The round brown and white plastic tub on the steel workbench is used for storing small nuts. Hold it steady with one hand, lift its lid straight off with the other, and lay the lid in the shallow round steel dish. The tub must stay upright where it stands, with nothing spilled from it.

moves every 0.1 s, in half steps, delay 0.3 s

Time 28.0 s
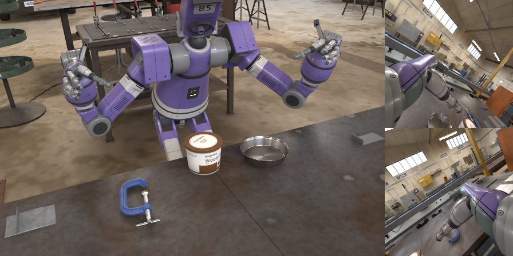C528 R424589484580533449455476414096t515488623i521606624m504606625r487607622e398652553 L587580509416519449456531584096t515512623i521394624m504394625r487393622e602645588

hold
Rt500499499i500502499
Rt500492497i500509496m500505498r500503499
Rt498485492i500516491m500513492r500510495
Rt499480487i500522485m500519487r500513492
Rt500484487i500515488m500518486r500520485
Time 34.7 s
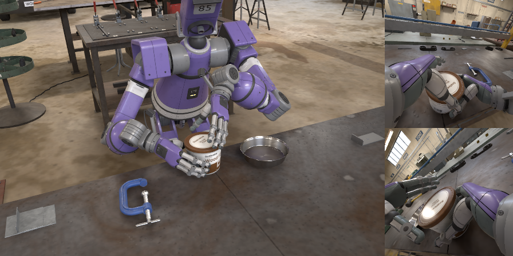C528 R501643473590533527527505404096t515478617i521613620m504615620r488615617e418662541 L500629477440574469465510593096t515512623i524370610m504363616r484366608e572639549

Rt500503502i500494503m500495503r500495503 L504504490
Rt500504502i500493502m500495502r500494502
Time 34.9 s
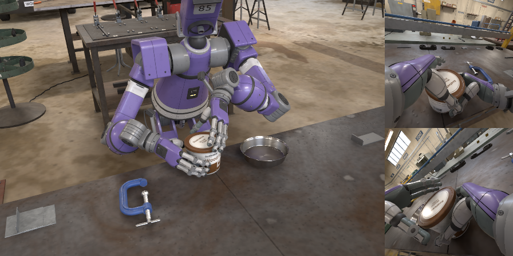C528 R501643473590533527527505404096t515479618i521611621m504613622r488612619e418662541 L500631476440574469465511593096t515512623i524370610m504363616r484366608e572641550

Rt500506503i500498501m500495501r500493501
Rm500495500 L500500500
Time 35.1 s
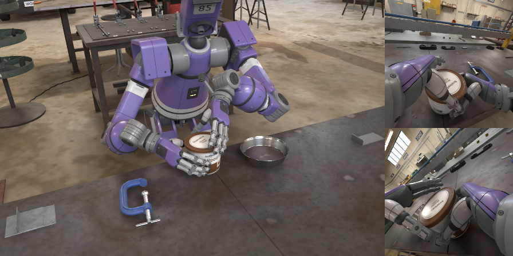C528 R501643472590533527527505404096t515480619i521608623m504610624r488610620e418662541 L500632475440574469465511593096t515513623i524370610m504363616r484366608e572641550

Rt500504502m500495500r500496500
Rt500500499m500495500r500496500 Lt499503499m500508504r501506504
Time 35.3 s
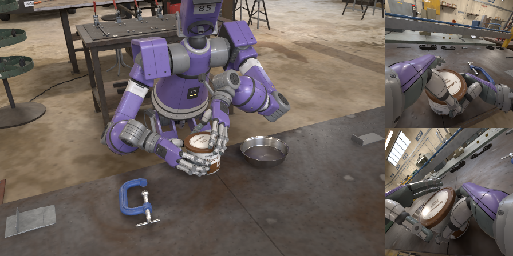C528 R500643472590533527527505404096t515483620i521606624m504606625r488606622e418662541 L500632475440574469465510593096t515514622i524370610m504363616r484366608e572641550

Rt501500500m500499500 Lm500516508r503515509
Rt500516504i500490503m500496501 Lt501493502m500515507r503515509
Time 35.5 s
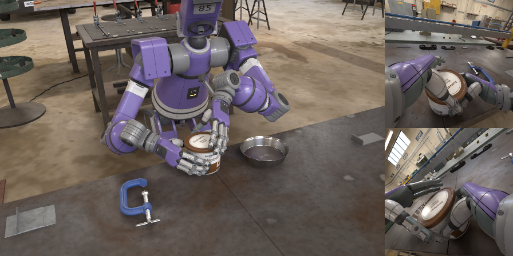C528 R500643472590533527527505404096t515485622i521607624m504603625r488602622e418662541 L500632475440574469465510593096t515514622i524370610m504363616r484366608e572641550

Rt501532505i500482505m500491501 Lt503483503m500512504r502515508
Rt501544503i500475505m500486501r500494501 Lt503481504m500508502r501511505
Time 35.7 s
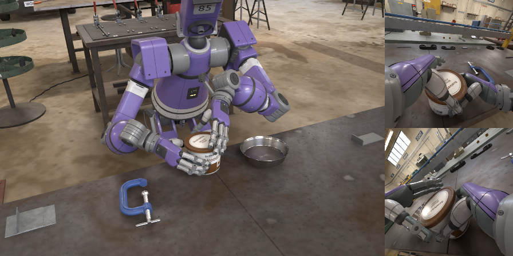C528 R500643472590533527527505404096t515486622i521607624m504602625r488600622e418662541 L500632475440574469465510593096t515516622i524370610m504368618r485370611e572641550

Rm500487500r500493501 Lt500486502m500507501r500510503
Lm500509502r500513504
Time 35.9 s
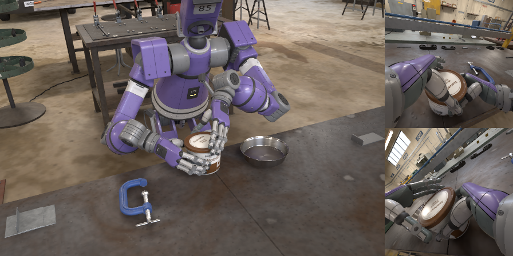C528 R500643472590533527527505404096t515487622i521606624m504601625r488600622e418662541 L500632475440574469465510593096t515514622i524370610m504379623r487381617e572641550

Rm500486500 Lm500511502r500516505
Rt502542502 Lt499489503m501514503r501516505
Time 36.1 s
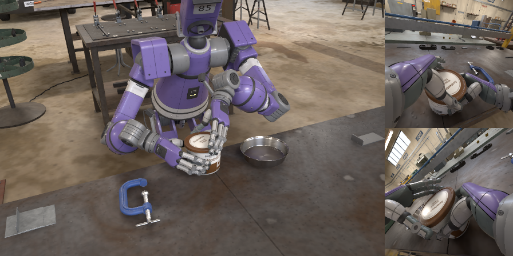C528 R500643472590533527527505404096t515489623i521604625m504601625r488599622e418662541 L500632475440574469465511593096t517510622i524370610m504381623r487383618e572641550

Lm501516503r501516505
Lm501517503r502516504
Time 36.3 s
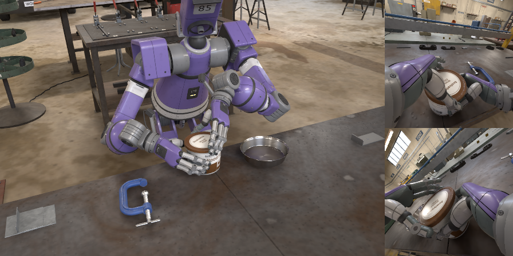C528 R500643472590533527527505404096t515489623i521603625m504601625r488599622e418662541 L500632474440574469465511593096t516510622i524370610m504383623r487386619e572641550

Lr502516504
hold
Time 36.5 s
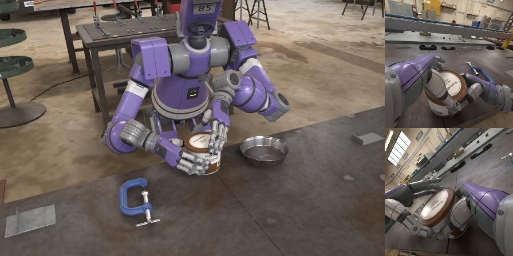C528 R500643472590533527527505404096t515488623i521603625m504601625r488599622e418662541 L501632474441574469465511593096t516512622i524370610m504385624r487388620e572641550

hold
L497496504
L497492504
L497490504
R502500498 L497488504
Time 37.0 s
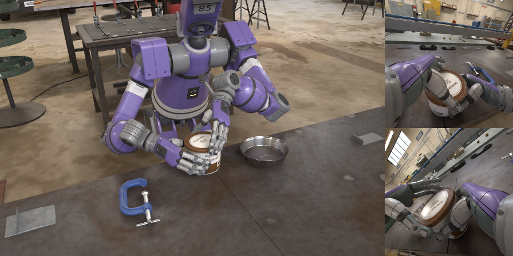C528 R500643473590533527527505404096t515488623i521603625m504601625r488599622e418662541 L501632474441574469465511593096t516513622i524370610m505387624r487390620e572641550

L497490504
Ri499480504 L495488503
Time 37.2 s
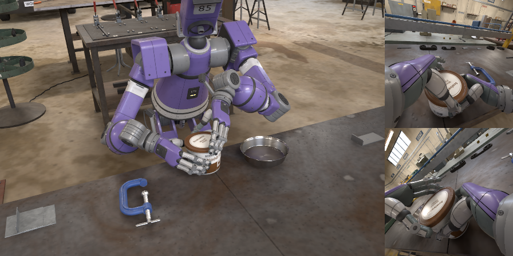C528 R500643473590533527527505404096t515488623i521603625m504601625r488599622e418662541 L501631474441574469465511593096t516514621i524370610m504388624r487391621e572641550

L495484503
L497480504e503486492
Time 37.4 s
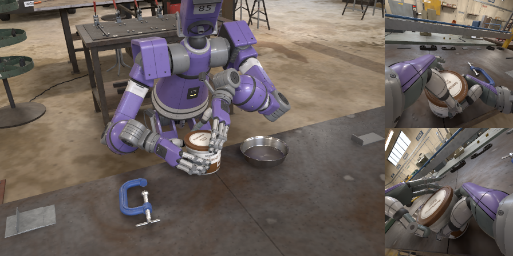C528 R500643473590533527527505404096t515488623i521603625m504601625r488599622e418662541 L501630474440574469465511593096t517514621i524370610m504388624r486392621e572640550

L495476503e502482490
L498474502
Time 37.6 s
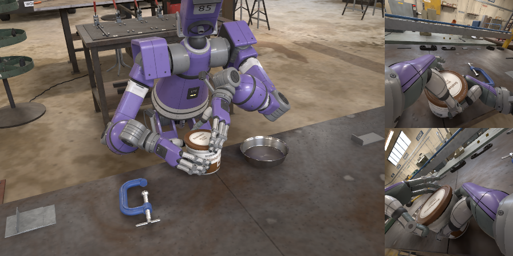C528 R500643473590533527527505404096t515488623i521604625m504601625r488599622e418662541 L501629474440574469465510593096t517514621i524370610m504388624r486392621e571640550

R502500498502500500500 L500470498
L502468498
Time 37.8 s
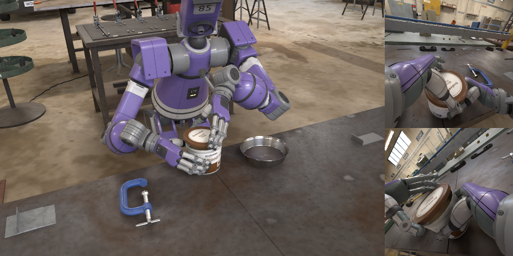C528 R500643473590533527527505404096t515488623i520604625m504601625r487599622e418662541 L500627475440574469465511593096t518515621i524370610m505389625r487393621e572639549

L502472500
L500478500
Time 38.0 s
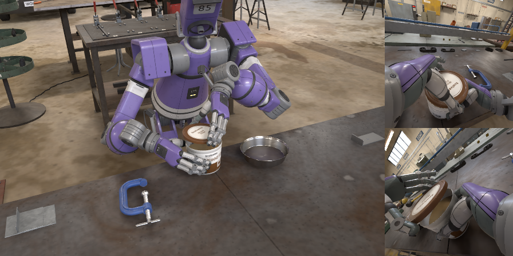C528 R501643473590533527527505404096t515488623i520604625m504601625r487599622e418662541 L500624475440574469465510593096t518516621i524370610m505390625r487394621e571637548

Rt503541502 L500488500
hold
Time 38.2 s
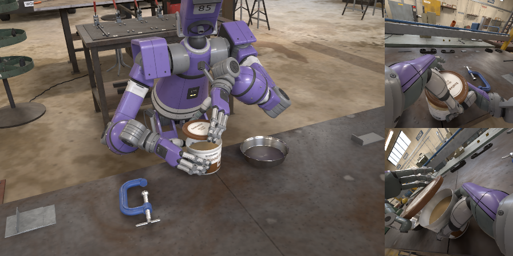C528 R501643473590533528527505404096t514488623i520604625m504601625r487599622e418662541 L500621475440574469465511593096t518516621i524370610m505390625r487394622e571635546

hold
hold
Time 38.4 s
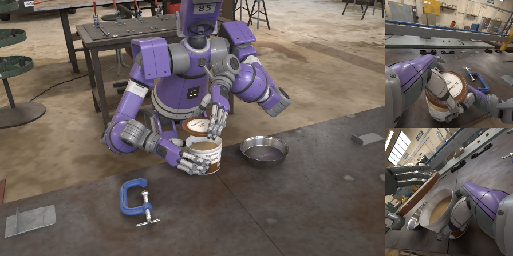C528 R501643473590533528527505404096t514488623i520604625m504601625r487599622e418662541 L500619475440574469465510593096t518516621i524370610m505390625r487394622e571633546

Rt501521504i500489503m500493501r500497500 L518500501498494498500
Rt499500500i500499500m500499500r500499500 L538500505495486495500
Rt500499500i500501500m500501500r500501500 L556500508491480492500
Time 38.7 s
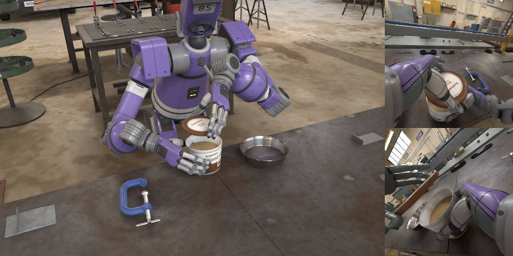C528 R501643473590533528527505404096t515489623i520604625m504601625r487599622e418662541 L500619475440574469465510593096t518516621i524370610m505390625r487394622e571633545

R496500499t500499500i500501500m500502500r500502500 L569500510490474490500e537502519
R479494494i500502499m500502500r500503500 L577500511490470490500e539500521
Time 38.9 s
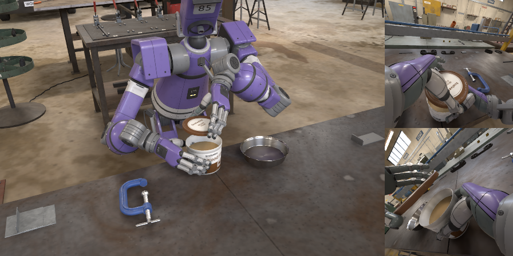C528 R501643473590533528527505404096t515488623i520604625m504601625r487599622e418662541 L502619475441574468464511592096t518516621i524370610m505390625r487394622e571633546

R457484488500500502500t501500500i500502499m500503500r500503500 L581502510490468490500e539502523
R442470484497500506500t501495497i500511494m500508497r500510497 L581506510490470488500
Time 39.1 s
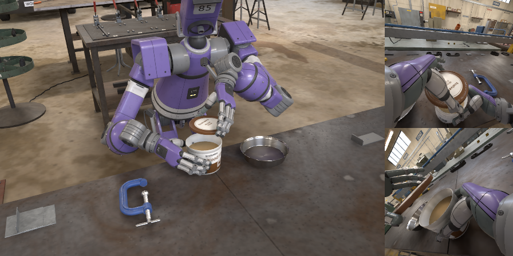C528 R501643472590533528527505404096t514485622i520605624m504602625r487599622e418662541 L507619475446575462457515589096t518516621i524370610m505390625r487394622e574634547

R434460482496500511500t500490494i500514492m500513493r500513495 L585514511490472488500
R434444482491498519500t501487492i501518488m500515491r500515492 L583524511492476490500
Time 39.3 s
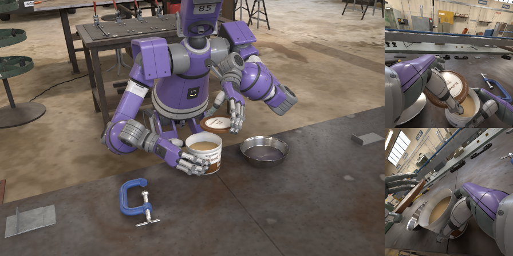C528 R499642472590533528527506404096t514485622i520605624m504603625r487601622e417661541 L516619476453575453449520583096t518516621i524370610m505390625r487394622e578634550

R438432483487498526500t498485489i501516487m500518487r500519487 L580534508493480493500e542520548
R446430484487500530500t500487489i501513489m500512491 L570544506497486495500e542520552
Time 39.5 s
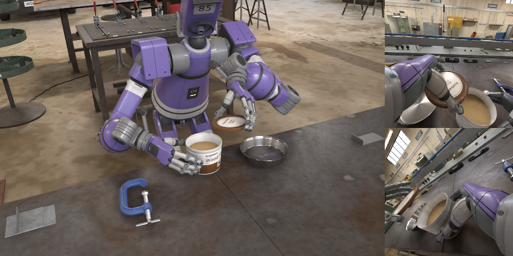C528 R493640470590535527527505404096t515484622i520606624m504606625r487604621e414659540 L525619477462574445441526576096t518516621i524370610m505390625r487394622e582635552

R455436488489500529500t500492492m500510492 L560548506498492498500e537522553
R467452490492498521500i500503497r500505496 L544542506e529520546
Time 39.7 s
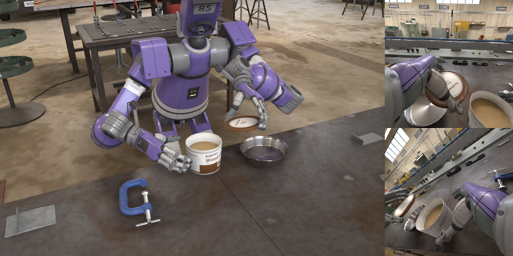C528 R486634468587541526527504404096t515476617i520617618m504616619r487614617e409654537 L534621478470574440435530570096t518516621i524370610m505390625r487394622e586637557

R479468494494498513500 L530532503e520512534
R489484496497500508500 L516518501
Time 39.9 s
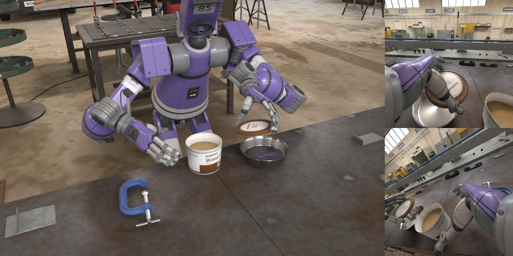C528 R480627467582551524527502404096t514467610i521627610m504626612r487626609e405646533 L542626479474573437432533565096t518516621i524370610m505390625r487394622e591639562

hold
hold
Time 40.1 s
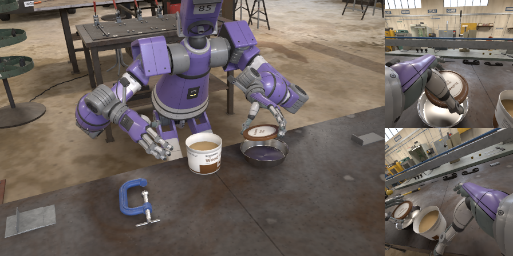C528 R476622465578559523527501404096t515464606i521629607m504630609r487629606e402640530 L547630480475573436431533565096t518516621i524370610m505390625r487394622e594641567

hold
L507516495498500498500
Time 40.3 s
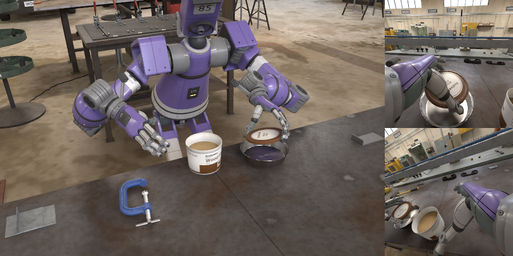C528 R474620465576562522527500404096t515464606i521630607m504631608r487631605e401638529 L549633480475573436431533565096t518516621i524370610m505390625r487394622e595642570

L514534492495500495500
L511542494
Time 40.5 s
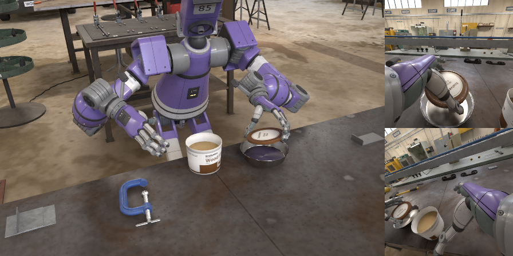C528 R474620465576562522527501404096t515464606i521630607m504631608r487631605e401638529 L549633480475573436431533565096t518516621i524370610m505390625r487394622e595642570

L507536497
L502532498
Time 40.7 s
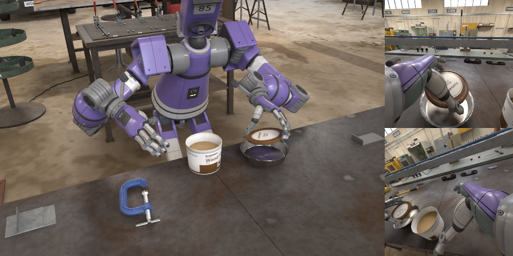C528 R474620465576562522527501404096t515464606i521630607m504631608r487631605e401638529 L550634480476573436431534564096t518516621i524370610m505390625r487394622e595642571

L500526500
L500514500
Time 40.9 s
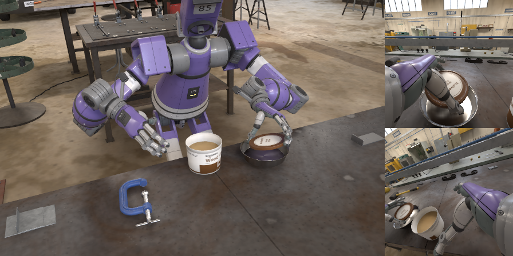C528 R474620465576562522527501404096t515464606i521630607m504631608r487631605e401638529 L551638479477572435432536564096t518516621i524370610m505390625r487394622e596644573

L500504500
hold
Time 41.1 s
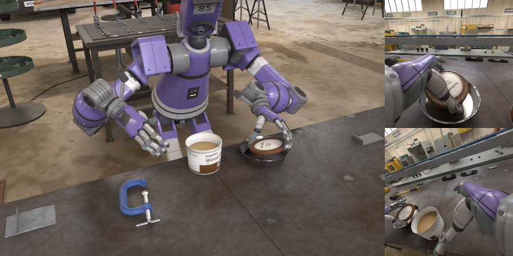C528 R474620465576562522527501404096t515464606i521630607m504631608r487631605e401638529 L551642478477572435432536564096t518516621i524370610m505390625r487394622e595646575

R500500500
Lt499500500m500490498r499492497
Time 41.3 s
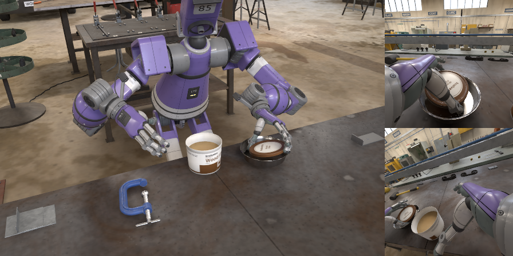C528 R474620465576562522527501404096t515464606i521630607m504631608r487631605e401638529 L551643479477572435432536564096t519516621i524370610m505390625r487394622e595647576

Lt499500500m500484494r498484494
Lt499500500m501484494r497484493
Lt500501500m501485493r497485492
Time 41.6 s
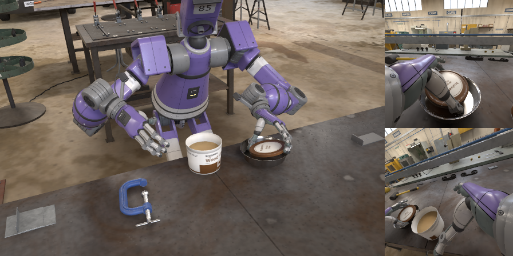C528 R474620465576562522527501404096t515464606i521630607m504631608r487631605e401638529 L551643479477572435432536564096t519516621i524370610m505390625r487394622e595647576

Lm500493498r498488493
Lt499500500r500493496
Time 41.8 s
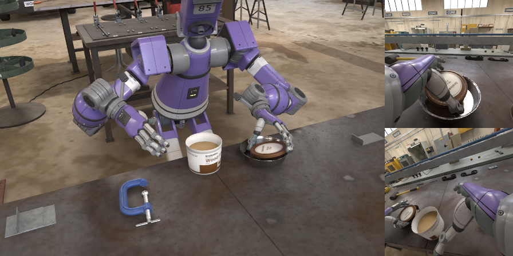C528 R474620465576562522527501404096t515464606i521630607m504631608r487631605e401638529 L551643479477572435432536564096t519516621i524370610m505378622r486383618e595647576

Lr501498499
Lm500501501r501501501
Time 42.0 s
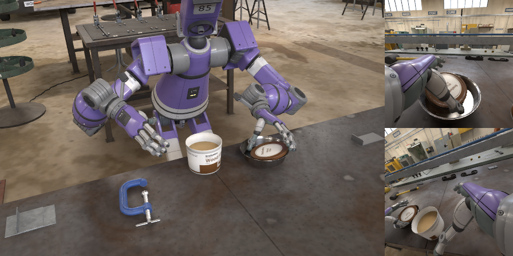C528 R474620465576562522527501404096t515464606i521630607m504631608r487631605e401638529 L551643479477572435432536564096t520516621i524370610m506370618r484374613e595647576

hold
Lt499500500
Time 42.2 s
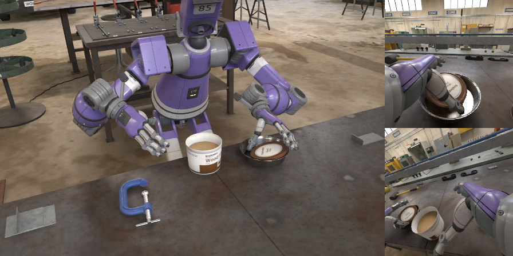C528 R474620465576562522527501404096t515464606i521630607m504631608r487631605e401638529 L551643479477572435432536564096t520516621i524370610m505369618r484369610e595647576

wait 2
L500482500
L500460502e507480485
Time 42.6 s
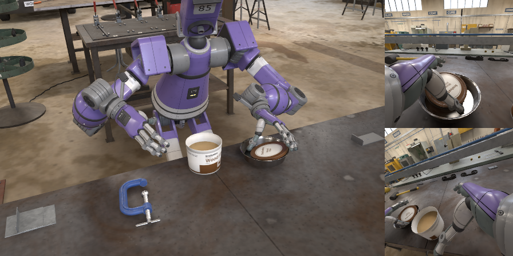C528 R474620465576562522527501404096t515464606i521630607m504631608r487631605e401638529 L551643479477572435432536564096t520516621i524370610m505369619r484370611e595647576

L501442504500500502500e510470479
L507436509503502505500m499499500e513466482
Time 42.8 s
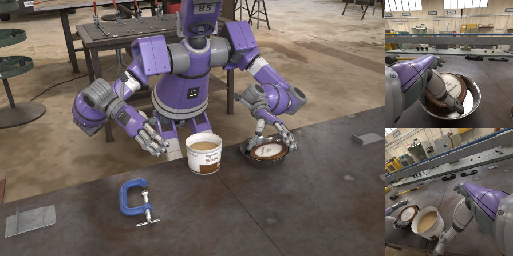C528 R474620465576562522527501404096t515464606i521630607m504631608r487631605e401638529 L551643479477572435432536564096t520516621i524370610m505369619r484370611e595647576

L519428518510504512500e520460487
L532420524515506519500e529452495
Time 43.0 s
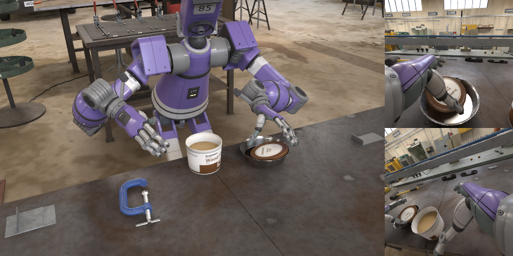C528 R474620465576562522527501404096t515464606i521630607m504631608r487631605e401638529 L551638479477572435432536564096t519516621i524370610m505369619r484370611e596645574

L538420527516506523500e531450499
L534432524515506521500
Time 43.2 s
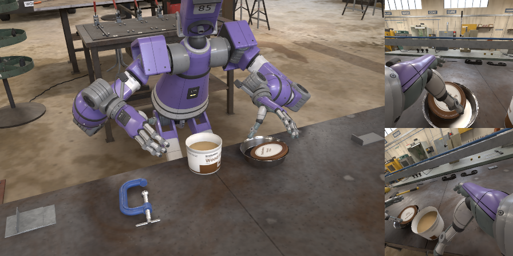C528 R474620465576562522527501404096t515464606i521630607m504631608r487631605e401638529 L552631480474572436432533565096t519516621i524370610m505369619r484370611e597642572

L529446519511504516500
L518464513508504512500
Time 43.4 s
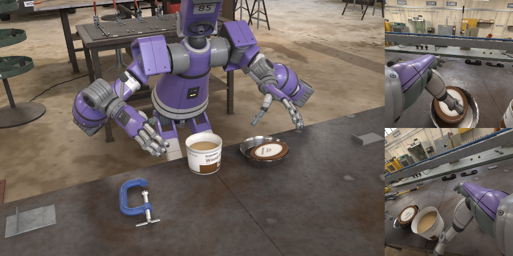C528 R474620465576562522527501404096t515464606i521630607m504631608r487631605e401638529 L556623483467574441431524568096t519516621i524370610m504368619r484370611e600636572

L509482506
hold
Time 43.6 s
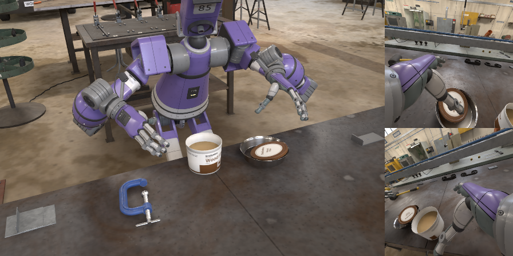C528 R474620465576562522527501404096t515464606i521630607m504631608r487631605e401638529 L559616486461574445430515570096t519516621i524370610m504368619r484370611e603632572

hold
L500502500
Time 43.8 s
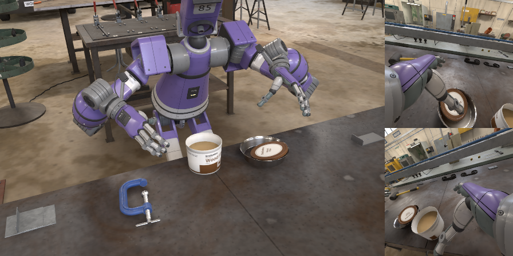C528 R474620465576562522527501404096t515464606i521630607m504631608r487631605e401638529 L560612487457574448431511571096t519516621i524370610m504368619r484370611e604630572

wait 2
L488520490505496505500
L473540479510492510500
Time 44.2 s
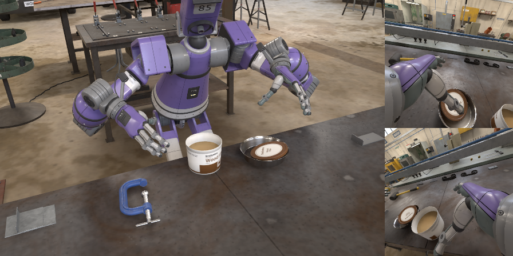C528 R474620465576562522527501404096t515464606i521630607m504631608r487631605e401638529 L561612487457574448431511571096t519516621i524370610m504368619r484370611e604629572

L459562468514488515500
L456570464514486515500
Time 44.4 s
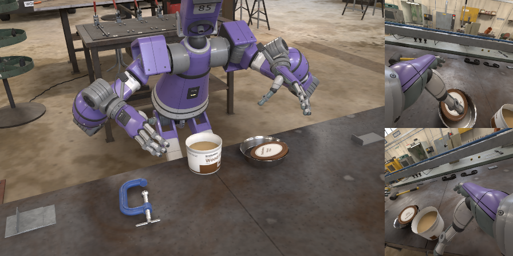C528 R474620465576562522527501404096t515464606i521630607m504631608r487631605e401638529 L560612487457574448431510571096t519516621i524370610m504368619r484370611e604629572

L464572471512488512500
L477564482507492507500e480526497
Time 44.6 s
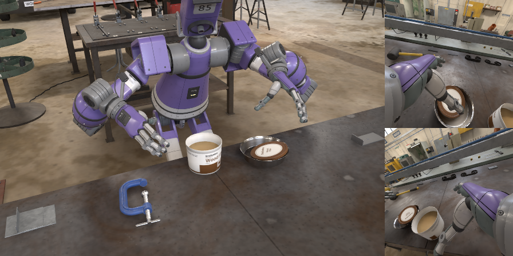C528 R474620465576562522527501404096t515464606i521630607m504631608r487631605e401638529 L557618484456574450428504569096t519516621i524370610m504368619r484370611e602631569

L487556494
L494544501
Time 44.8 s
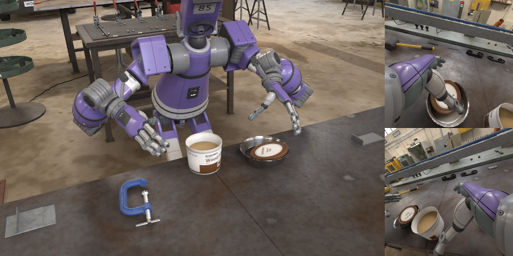C528 R474620465576562522527501404096t515464606i521630607m504631608r487631605e401638529 L552626481454574451425496566096t519516621i524370610m504368619r484370611e597634566

L491524507500500500500
L482510509
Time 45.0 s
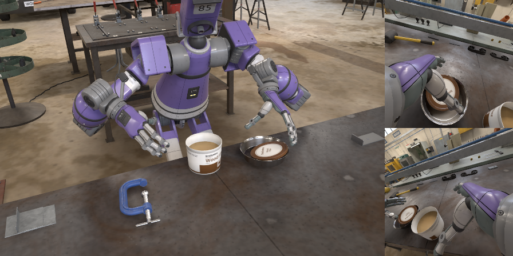C528 R474620465576562522527501404096t515464606i521630607m504631608r487631605e401638529 L550632479454574452423493564096t519516621i524370610m504368619r484370611e594637565

L478502510
L478498510
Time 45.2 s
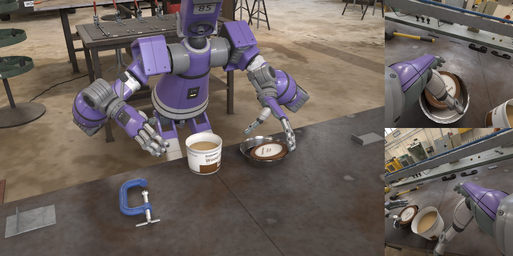C528 R474620465576562522527501404096t515464606i521630607m504631608r487631605e401638529 L550636479454574451423493564096t519516621i524370610m504368619r484370611e594640567

L480490509
L484478507
